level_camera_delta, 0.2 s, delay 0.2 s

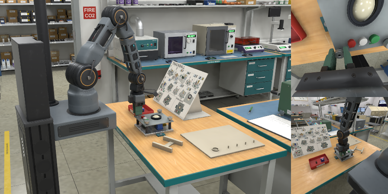R -43 577 1569, 1 100 1, 35 0 -94, 23. Base. Camera 666, 0 30 95, 100 0 0

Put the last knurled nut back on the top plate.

R500502500500500501492 B500500500
